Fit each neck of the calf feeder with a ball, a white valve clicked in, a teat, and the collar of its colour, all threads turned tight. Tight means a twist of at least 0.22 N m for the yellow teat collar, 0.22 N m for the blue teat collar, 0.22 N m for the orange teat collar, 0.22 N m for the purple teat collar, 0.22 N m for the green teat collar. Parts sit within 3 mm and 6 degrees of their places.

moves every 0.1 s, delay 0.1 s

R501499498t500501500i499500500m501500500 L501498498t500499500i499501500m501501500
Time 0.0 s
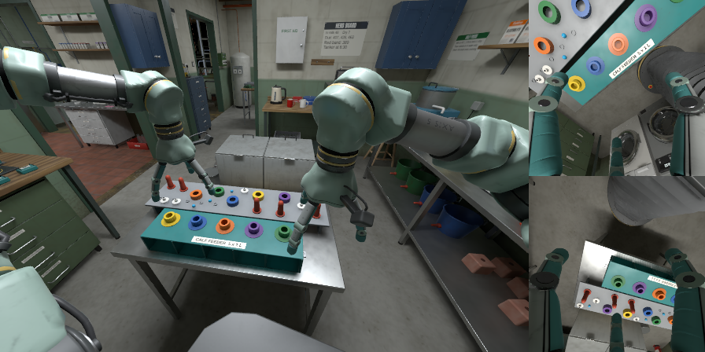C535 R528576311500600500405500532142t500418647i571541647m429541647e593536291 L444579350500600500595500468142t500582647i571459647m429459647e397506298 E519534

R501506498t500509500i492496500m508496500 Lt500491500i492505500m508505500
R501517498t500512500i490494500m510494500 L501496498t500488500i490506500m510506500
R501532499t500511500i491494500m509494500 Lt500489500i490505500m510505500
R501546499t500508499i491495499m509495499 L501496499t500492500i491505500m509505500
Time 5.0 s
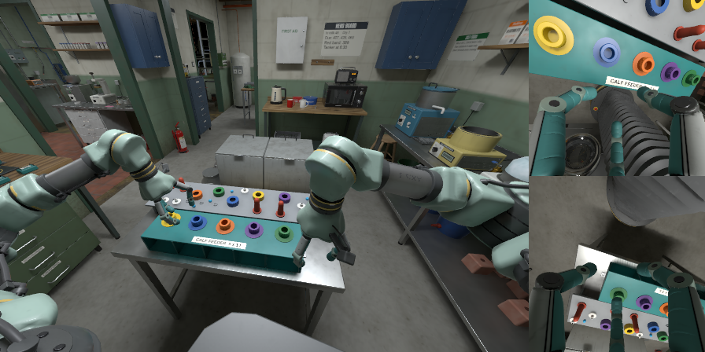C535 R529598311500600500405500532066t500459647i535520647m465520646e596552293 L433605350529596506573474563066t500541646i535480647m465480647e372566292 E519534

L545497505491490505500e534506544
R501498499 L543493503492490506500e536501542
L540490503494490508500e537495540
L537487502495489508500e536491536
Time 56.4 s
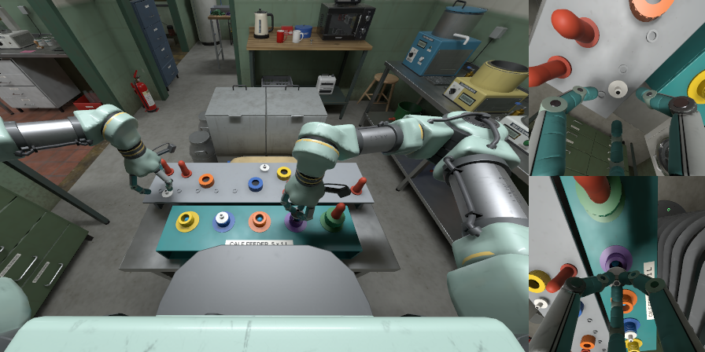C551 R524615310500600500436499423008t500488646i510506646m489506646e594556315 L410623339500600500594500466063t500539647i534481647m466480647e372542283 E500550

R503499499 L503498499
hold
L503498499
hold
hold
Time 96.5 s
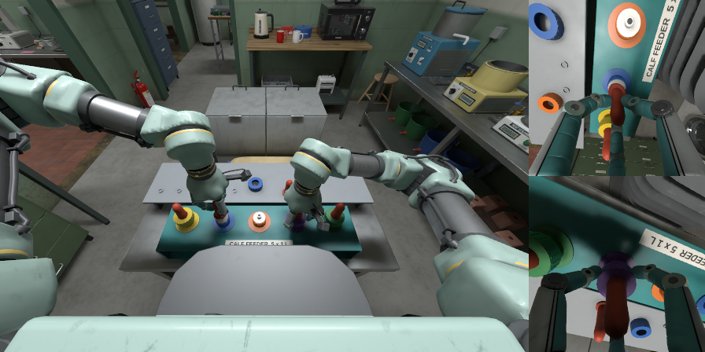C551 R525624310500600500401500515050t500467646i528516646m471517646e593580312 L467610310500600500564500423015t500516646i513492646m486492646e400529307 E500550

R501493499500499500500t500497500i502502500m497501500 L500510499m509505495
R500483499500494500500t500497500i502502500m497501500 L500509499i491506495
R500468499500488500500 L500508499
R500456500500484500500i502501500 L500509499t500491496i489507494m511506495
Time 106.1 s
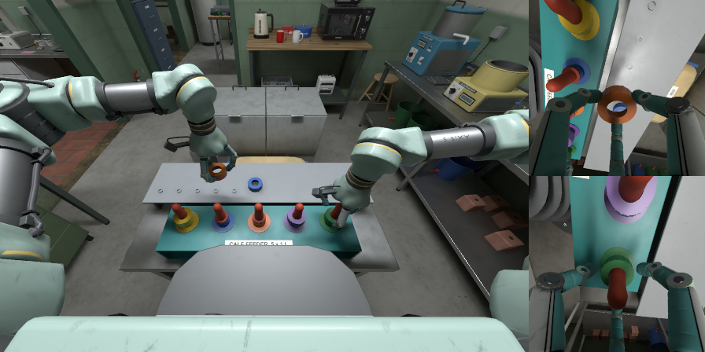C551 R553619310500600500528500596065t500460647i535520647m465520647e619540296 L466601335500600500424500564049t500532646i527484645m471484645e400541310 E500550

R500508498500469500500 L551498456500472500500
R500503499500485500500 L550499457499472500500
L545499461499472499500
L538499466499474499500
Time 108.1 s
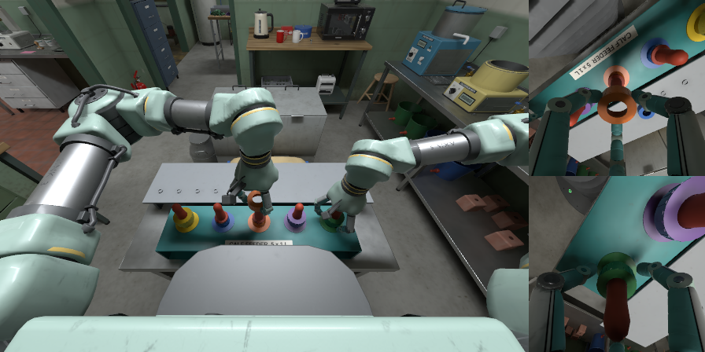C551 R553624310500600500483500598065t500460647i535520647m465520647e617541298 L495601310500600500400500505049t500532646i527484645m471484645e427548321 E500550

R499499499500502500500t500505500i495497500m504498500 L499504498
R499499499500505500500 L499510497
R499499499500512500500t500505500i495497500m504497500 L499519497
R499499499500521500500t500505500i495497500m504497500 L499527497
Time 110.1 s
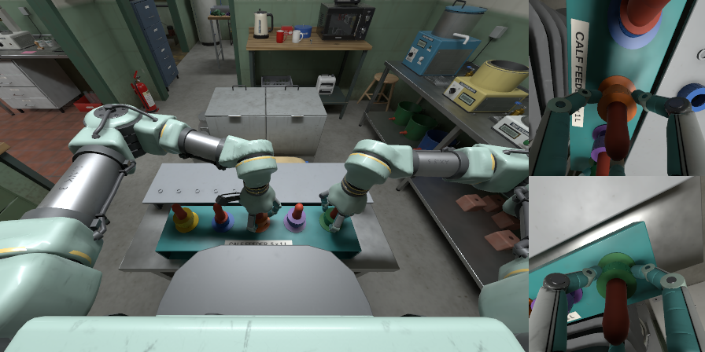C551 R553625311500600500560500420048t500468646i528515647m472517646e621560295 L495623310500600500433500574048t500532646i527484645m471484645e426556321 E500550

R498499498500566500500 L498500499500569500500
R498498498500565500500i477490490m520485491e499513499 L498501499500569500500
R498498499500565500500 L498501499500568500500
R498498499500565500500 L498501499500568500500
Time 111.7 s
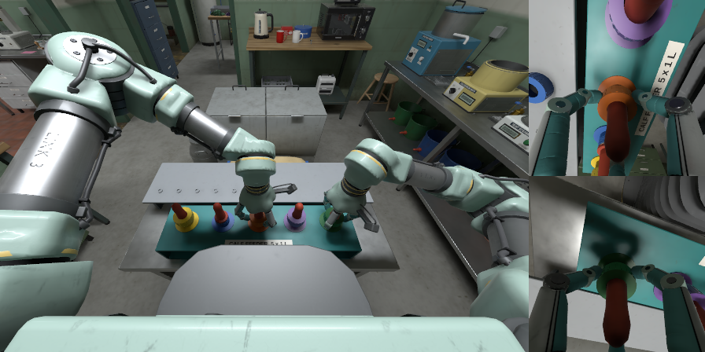C551 R553625311500600500402500520048t500468646i527515646m471516646e619578293 L495623311500600500557500418048t500532646i527484645m471484645e435530320 E500550

L499501499500569500500
L499500499500569500500
L499500498500569500500
L499501498500567500500
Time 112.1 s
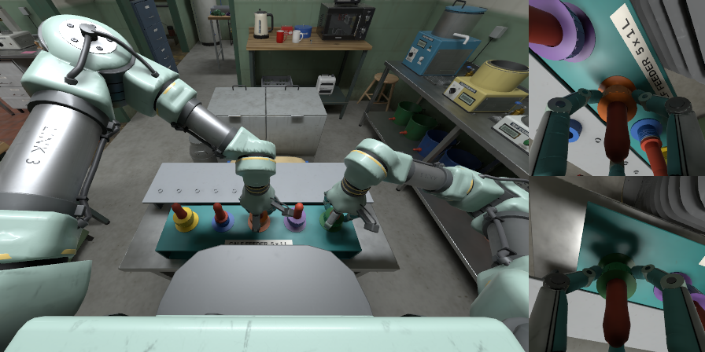C551 R553625310500600500402500520048t500468646i527516646m471516646e619578293 L496623310500600500482500402048t500532646i527484645m471484645e438525319 E500550

L499501498500563500500
L499500498500555500500
L499500498500537500500
hold
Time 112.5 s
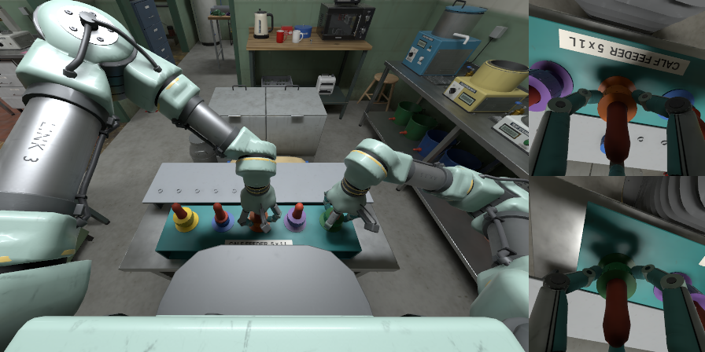C551 R553625310500600500402500519048t500468646i527516646m471516646e619578293 L496624310500600500423500437048t500532646i527484645m471484645e440522318 E500550

L499500499500507500500
hold
hold
Ri478488490
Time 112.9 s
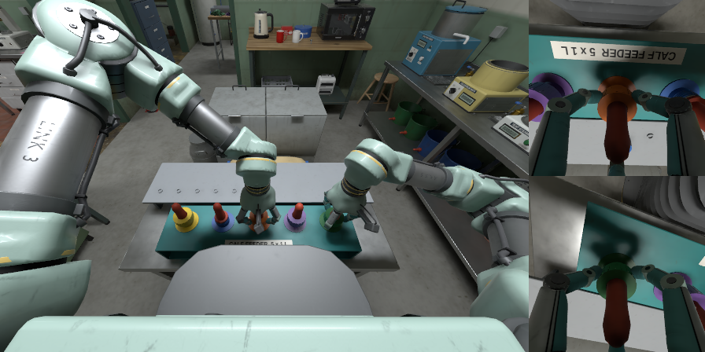C551 R553625310500600500402500519048t500468646i527516646m471516646e619578293 L495624310499600500416499445048t500532646i527484645m471484645e441521318 E500550

R499498500500499500500t500509497i489494496m511493496 L499500499500501499500t500492498i491506497m510505497
R499498500500498500500t500499500i499500500m501500500 L499500499500502499500t500500499i499500500m501500500
R499498500500495500500t500498500i501501500m499501500 L499500499500503499500t500501500i501499500m499499500
R499498499500491500500t500498500i502501500m498501500 L499500499500504500500t500503500i502499500m498499500
R499499499500478500500t500497500i503502500m497502500 L499497499500498500500t500503500i503499500m497498500
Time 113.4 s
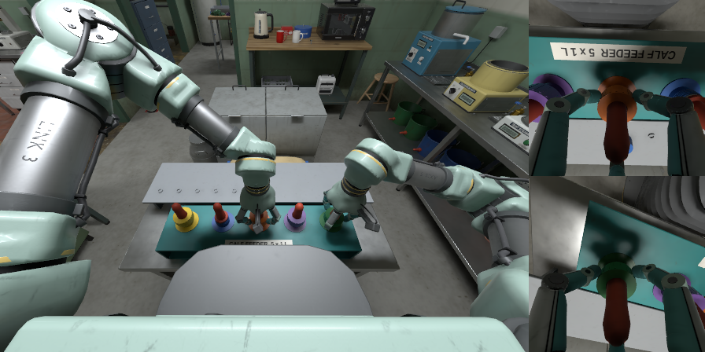C551 R553625311500600500401500517052t500466646i528516647m470517646e619578293 L496624310500600500416500446052t500534645i528483646m470483646e441521318 E500550

R499499499500460500500t500497500m497502500 L499490499500488500500t500508500i508496500m493496500
R499499499501445500500i503501500m499501500 L499478499500476500500t500516501i515492501m486492501
R499498498500437500500i503501500m499500500 L499466498500465500500m488493501e490479491
R499498498500435500500 L499455498500458500500
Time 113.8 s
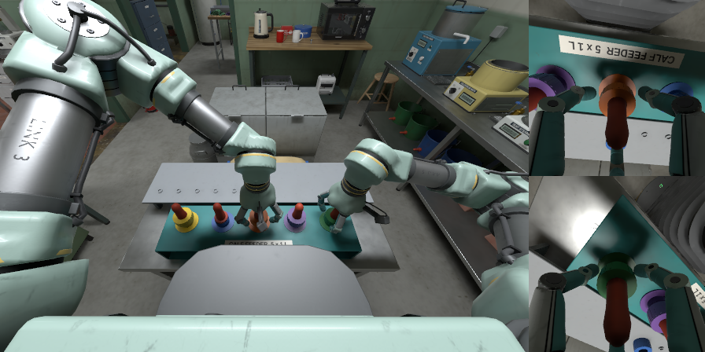C551 R553625310500600500405500470059t500462646i532518647m467519646e620574293 L495620310500600500425500434076t500546646i539477646m460477646e440520317 E500550

R499498498500434500500 L499446500500454500500t500503500
R499499499500434500500t500499500m500501500 L498450512500454500500i502499500
R499499499500433500500 L495464531500454500500t500501500
R499499500500433500500 L493482548500453500500
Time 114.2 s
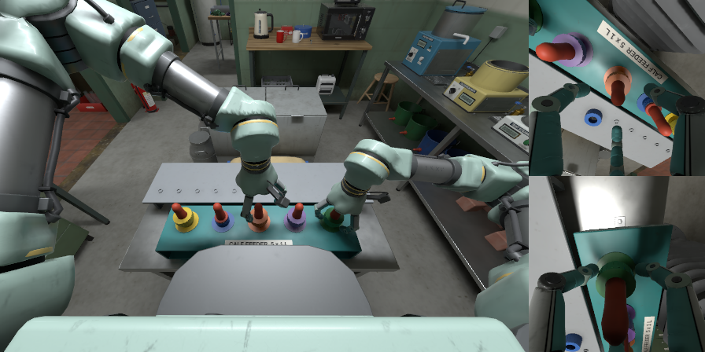C551 R553625310500600500444500417060t500462646i533519647m467519646e621568294 L495605311500600500462500408087t500551647i544474647m455474647e435510312 E500550

R499498500500433500500 L491496557500453500500
R499498500500434500500 L491506560500453500500
R499498499500434500500 L491515558500454500500
R499499498500434500500 L492525553501454500500
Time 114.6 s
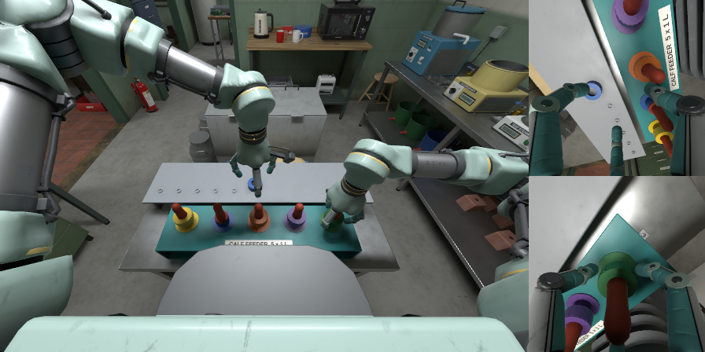C551 R553625311500600500528500404061t500461646i533519647m467519646e621562295 L493602331500600499523499403088t500552647i545474647m455474647e432512312 E500550

R499499498500433500500 L493536545501454500500
R499499498500433500500 L495543535501454500500e513534515
R499498499500433500500 L496545523501454500500
R499498499500434500500 L497539513501457500500
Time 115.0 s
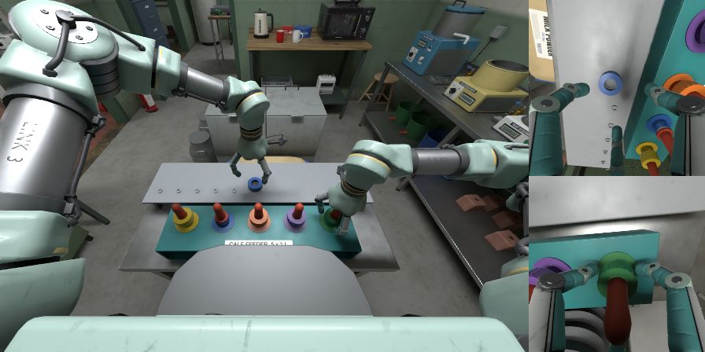C551 R553625310500600500588500452061t500461646i533519647m467519646e620557296 L491615347500600499570499429088t500552647i545474647m455474647e434522317 E500550

R500498499500434500500 L498529505501462500500
R499499498500434500500 L498518501501473500500
R499499498500433500500 L499509499500485500500
R499499499500433500500e497482503 L499503498500494500500
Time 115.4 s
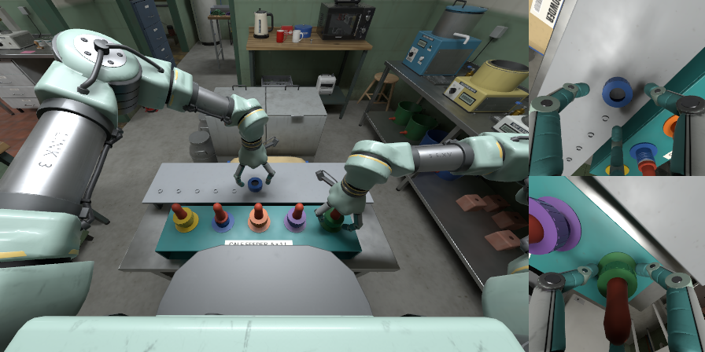C551 R553625310500600500596500527061t500461646i533519647m467519646e620552296 L490625349500600500593500463088t500552647i545474647m455474647e437529320 E500550

R499498499500433500500
R499498499500434500500
R499498499500434500500
R499499499500437500500
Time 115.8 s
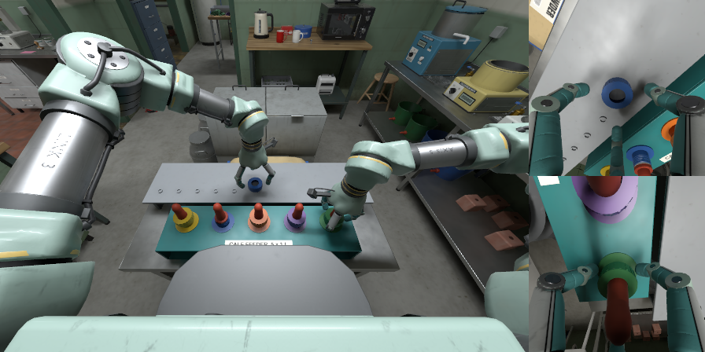C551 R553625310500600500549500587061t500461646i533519647m467519646e619546297 L490625349500600500594500466088t500552647i545474647m455474647e437530320 E500550

R499499499500441500500
R499499499500455500500
R499498499500473500500
hold
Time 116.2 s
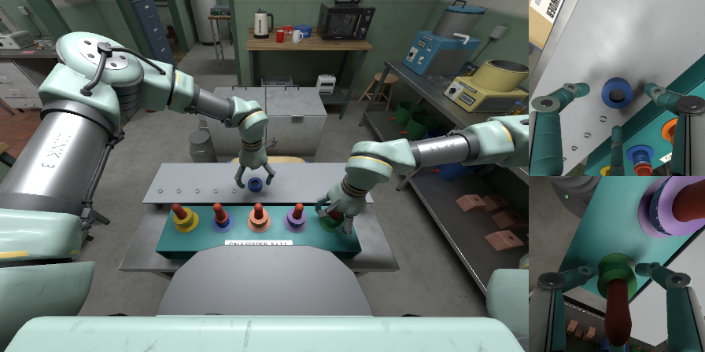C551 R553625310500600500488500599061t500461646i533519647m467519646e617541298 L490625349500600500594500466088t500552647i545474647m455474647e437530320 E500550

hold
hold
hold
R499499499500502500500t500505500i495497500m504497500 L499507499t500492500i493504500m507504500
R499499499500505500500 L499516499t500488500i490506500m511506500
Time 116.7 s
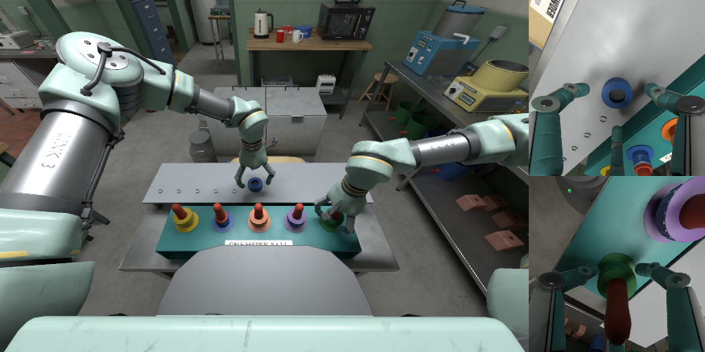C551 R553625310500600500482500598061t500462646i533519647m467519646e617541298 L490625349500600500594500466087t500552647i545474647m455474647e437530320 E500550

R499499499500512500500t500505500i495497500 L499521499t500488500i490506500
R499499499500521500500t500505500i495497500m499500500 L499520499t500488500i490506500m511506500
R499499499500537500500i499500500m499500500 L499515500t500498499i497502499m503502499
R499499498500551500500t500505499i491496497m508495498 L499511499t500492498i489506497m511506497
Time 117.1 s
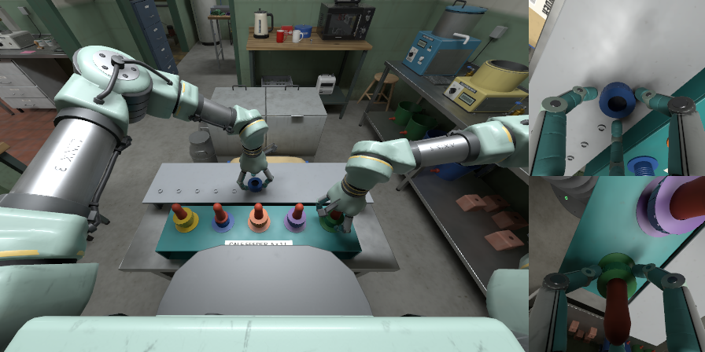C551 R553625310499600500499500600052t500467647i529516647m469518647e618542298 L490632349500600500594500466059t500537647i533481647m468481647e438534321 E500550

R500499499500561499500t500512496i483491493m517490494 L499506499500498500500t500499500i498501500m501501500
R500499499500564500500t500517493i476487488m523486490e501514499 L499502499500497500500t500493499i492504499m508504499
R499499499500565500500i476487489m522487491 L499501499500497500500t500488497i486508496m515508496
R499499499500566500500 L499500498500497500500t500483495i480512492m521512492
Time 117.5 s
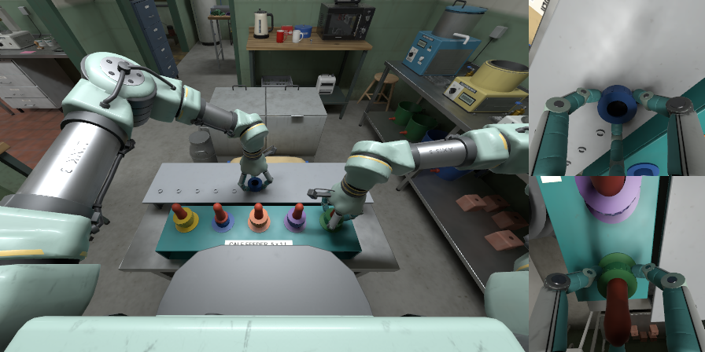C551 R553625310500600500563500578048t500469646i528515646m471517646e619546297 L490634349500600500595500468051t500534646i529483646m472483646e438536321 E500550

R499498498500566500500i476489490 L499500498500497500500
R499498498500566500500 L499499498500496500500m519511492
R499499498500565500500 L499495498
R499499498500565500500 L499490498500495500500t500486495i481510492m518511492
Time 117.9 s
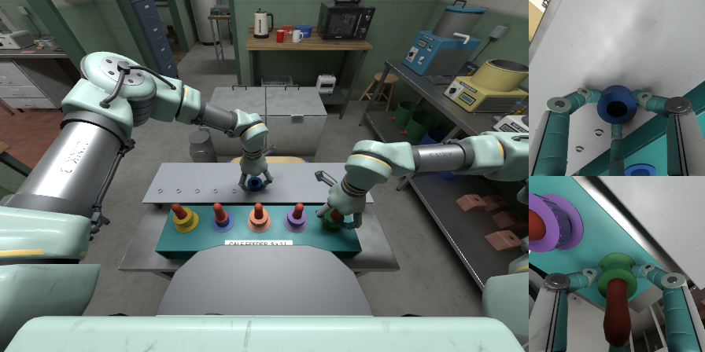C551 R553625310500600500598500522048t500469646i529515646m472517646e620551296 L490634349500600500596500471049t500532646i528484646m473484646e438536321 E500550

R499499498500566500500 L499480498501478500500i482510493
R499498498500566500500 L499471498501457500500m517510493
R499498498500566500500 L498461496500441500500
R499499498500565500500 L496454494500435500500
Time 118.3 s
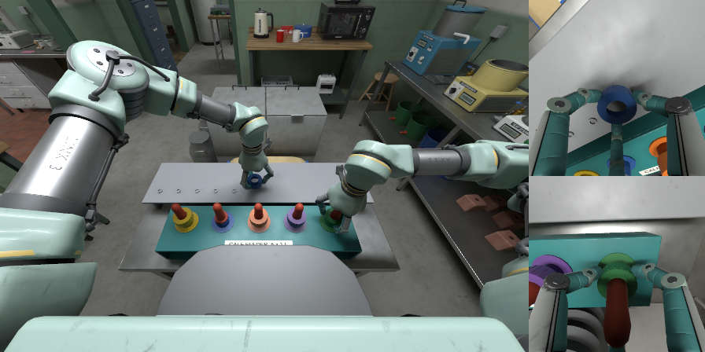C551 R553625310500600500580500440048t500469646i529515646m472517646e621557295 L490628349500600500600500501049t500532646i528484646m472484646e437533320 E500550

R499499498500565500500 L493450489500433500500e491464488
R499499498500566500500 L490450485500432500500e489462486
R499498498500566500500 L486454478500432500500
R498498498500566500500 L483459472500432500500m518510492
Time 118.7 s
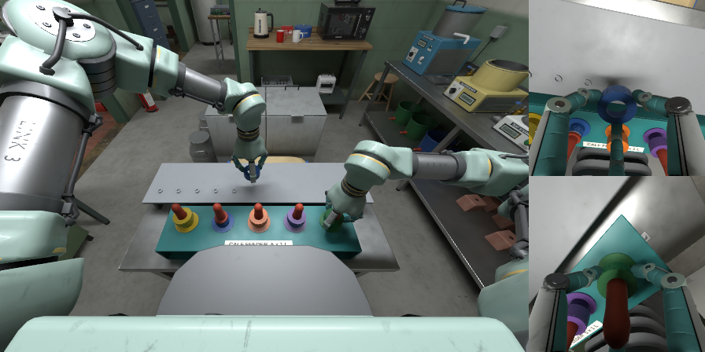C551 R553625310500600500526500403048t500469646i528515646m472517646e621563294 L489614346500600500577500564049t500532646i528484646m472484646e434521316 E500550

R498499498500565500500 L479468465500432500500
R498499498500565500500e498515499 L476476461500432500500
R498498498500565500500 L473486457499432500500i481510492
R498498498500566500500 L472493455499432500500e476480481
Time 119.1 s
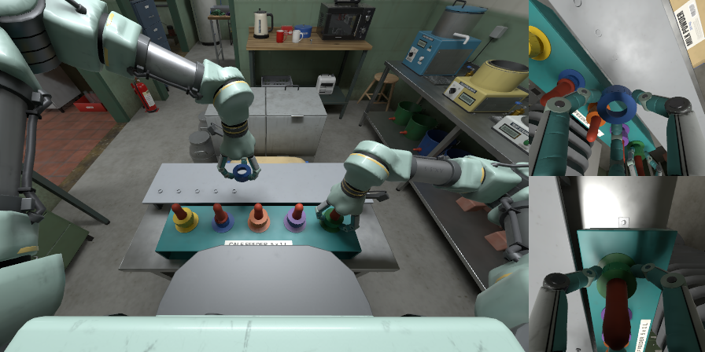C551 R553625310500600500443500418048t500468646i528514646m471516646e621569294 L481602334500600501498499600049t500532646i528484646m473484645e426509310 E500550

R498499498500566500500 L471497455499432500500
R498499499500565500500m521490492 L472498455500432500500
R498499499500560500500 L474499458500432500500t500485495i480510492m519511492e473498487
R498498499500552500500 L478499464499433500500e474502490
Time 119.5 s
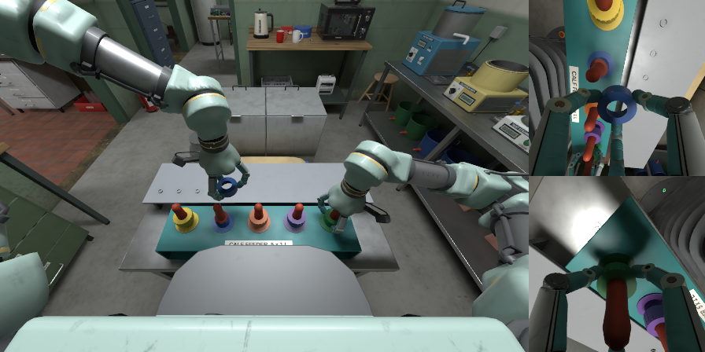C551 R553626310500600500402500480048t500468646i528514646m471516646e620574293 L472601320500600500428500569049t500532646i528484646m472484645e417503303 E500550

R498498499500535500500 L483499473499441500500e476510495
R498498499500518500500 L487499481499451500500e481512498
L493499488500469500500e487511500
L496499494
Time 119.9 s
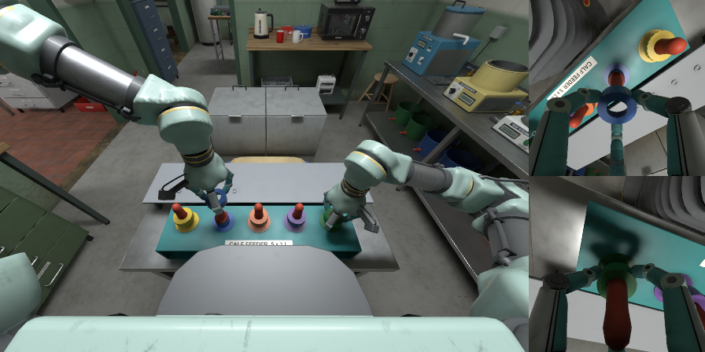C551 R553626310500600500402500519048t500468646i528514646m471516646e619578292 L467601311500600500401500510049t500532646i528483646m472484646e409504300 E500550

L498499497500495500500t500486495i481510492m519510492
hold
hold
hold
R498498499500498500500t500508498i488494496m511495497 L500505499
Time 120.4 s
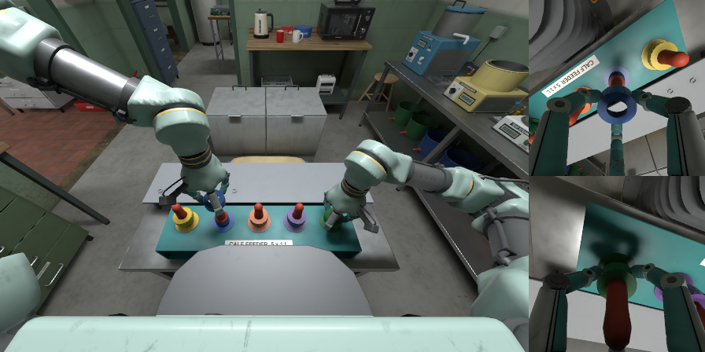C551 R553625310500600500402500520048t500468646i528514646m471516646e619578292 L467600310500600500400500502049t500532646i528484646m472484646e407505299 E500550

R498498499500496500500t500501500i499500500m501500500 L500511498
R498498499500492500500t500499500i501501500m499501500 L500520498e502519514
R499499499500485500500t500498500i502501500m498502500 L499527498e499529517
R499499499500469500500t500497500i503502500m498502500 L499533499e495541520
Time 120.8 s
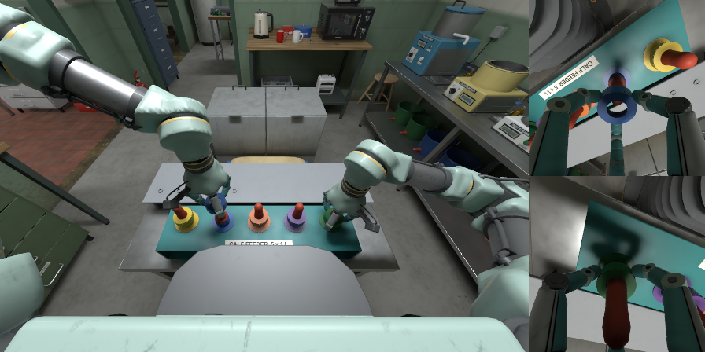C551 R553625310500600500401500514052t500466646i529515647m469517647e619578292 L467605310500600500400500502049t500532646i528484646m472484646e408508302 E500550

R499499499500452500500m498502500 L499535499e493547520
R499498500501440500500i502501500m499501500 L499532499e493547517
R499498499500435500500i502501500 L499528499e494542513
R500499499500434500500t500499500i502502500 L499522499e495534509
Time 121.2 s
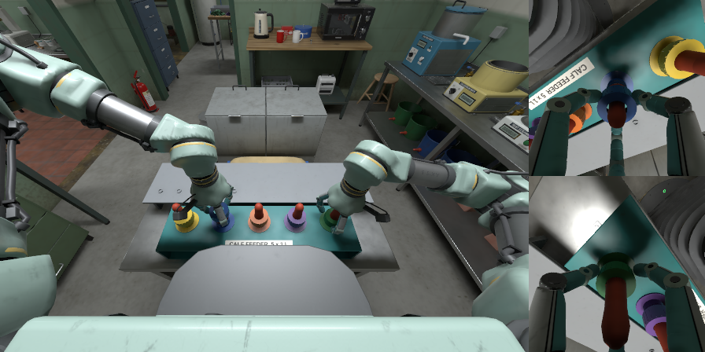C551 R553625310500600500408500461058t500463646i532517647m467519647e620574293 L467617310500600500400500502049t500532646i528484646m472484646e406522308 E500550

R500499499500434500500 L500517499e495527506
R500499499500434500500t500499500 L500511499e497520504
R500499499500434500500t500499500 L500508498500502500500e497517503
R500498499500434500500 L500504499500511500500e497513502
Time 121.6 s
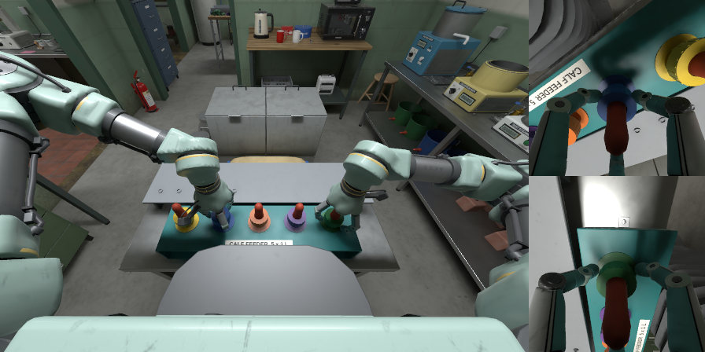C551 R553625310500600500462500408060t500462646i533519647m467519647e621567294 L467623310500600500400500502049t500532646i528484646m472484646e404531310 E500550

R500498499500433500500m499500500 L499502499500524500500
R499498499500433500500 L499501499500542500500
R499499499500433500500 L499501498500556500500
R499499499500434500500 L499501498500565500500e511484501
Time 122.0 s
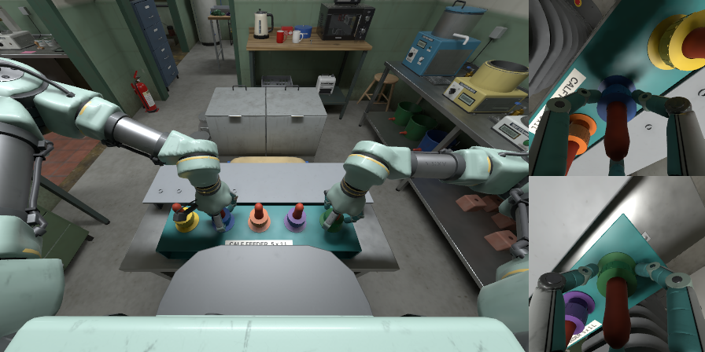C551 R553625311500600500538500407060t500462646i534519647m467519647e621562295 L467623310500600500406500533049t500532646i528483645m472484645e404534311 E500550

R500499499500434500500 L499501498500568500500
R500499499500434500500 L499501498500569500500
R500499499500433500500 L498501499500569500500
R499498499500433500500 L498501499500570500500e505493500
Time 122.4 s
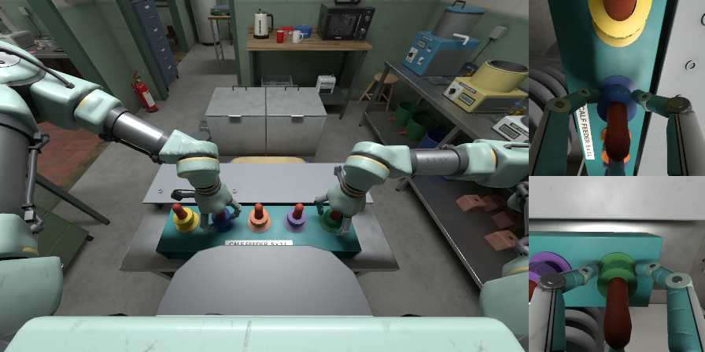C551 R553626311500600500592500460061t500462646i534519647m467519647e620556296 L467624310500600500456500590049t500532646i528483645m472484645e407528311 E500550

R499498499500433500500 L498501499500570500500
R499498499500434500500 L498501499500570500500t500486495m521510491e501501500
R499499499500434500500 L498501499500569500500
R499499499500433500500 L498501499500569500500e499503500
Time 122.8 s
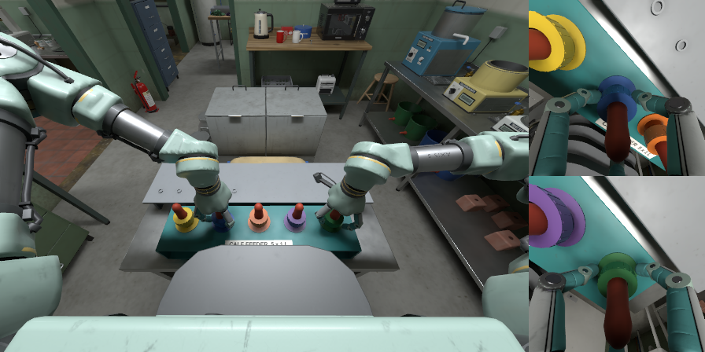C551 R553625311500600500593500537061t500462646i534519647m467519646e620551297 L467624310500600500535500594048t500532645i527483645m472484645e408525311 E500550

R499499499500433500500 L498501499500569500500
R499498499500433500500 L498501500500570500500e499503501
R499498499500435500500 L498500500500570500500
R499499499500439500500 L498501500500569500500e499505501
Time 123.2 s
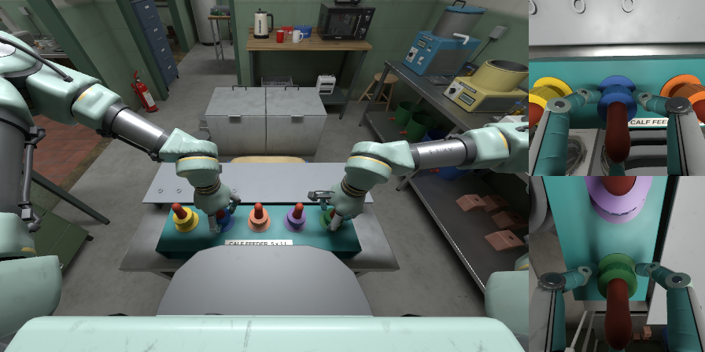C551 R553625310500600500540500592061t500462646i534519647m467519647e618545298 L467624310500600500592500540048t500532645i527483645m472484645e408525311 E500550

R499499499500447500500 L498501500501569500500
R499499499500464499500 L499501500501569500500m521509492e498505501
L499500500501570500500
L499500500500570500500e499505501
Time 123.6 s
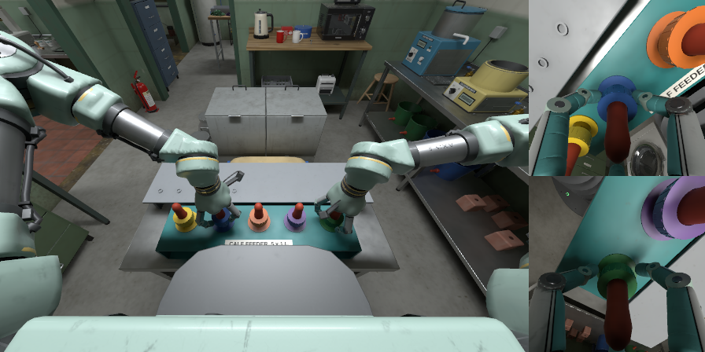C551 R553625311500600500485500599061t500462646i534519647m467519646e617541299 L467624310500600500593500462049t500533645i528484645m472484645e408525311 E500550

L499500500500570500500
R500499499500500500500 L499501500500569500500e500503501
L499501500500569500500e502500501
L499501500500569500500e501503501
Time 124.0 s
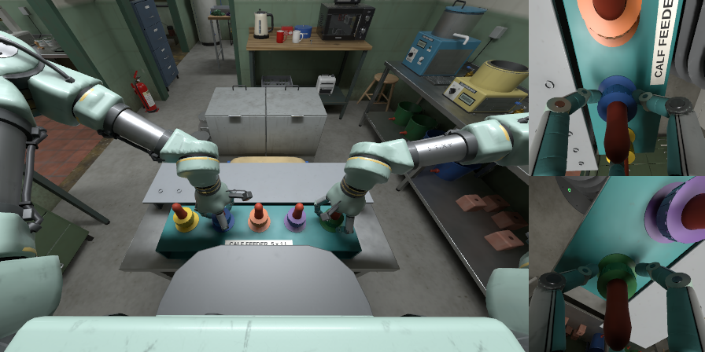C551 R553625311500600500482500598061t500462646i534519647m467519647e617541299 L467624310500600500537500407049t500533646i528484645m472484645e409525311 E500550

L500500500501569500500e502501501
L500500499501570500500e500503501
R499498500 L500500499500569500500e501501501
L499501499500564500500
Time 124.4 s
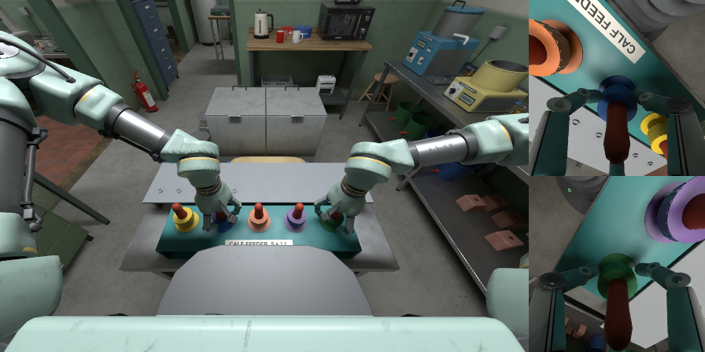C551 R553625310500600500482500598061t500462646i534519647m467519647e617541299 L467624310500600500459500409049t500533645i528484645m472484645e409525311 E500550

L499501499500556500500
L500500499500538500500
L500500499500520500500
hold
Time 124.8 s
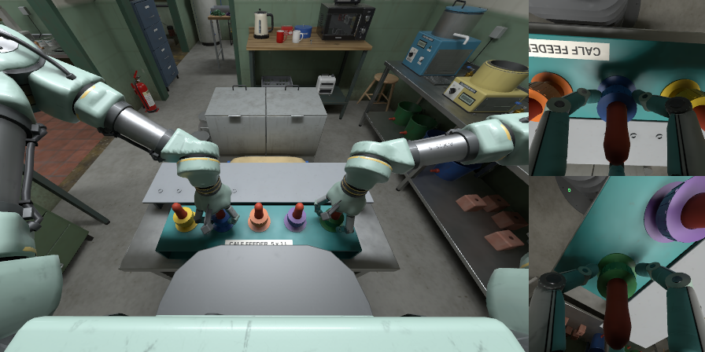C551 R553625311500600500483500598061t500462646i534519647m467519647e617540299 L467624310500600500415500447049t500532645i528484645m472484645e410524311 E500550

hold
hold
R500499499500502500500t500504500i496498500m504498500 L499500499500499500500t500489497i485507495m516507495
R500499499500505500500t500505500i495498500 L499500499500497500500t500496499i495503499m506502499
R500499499500512500500t500505500i495498500m504498500 L499500499500493500500t500501500i501500500m499500500
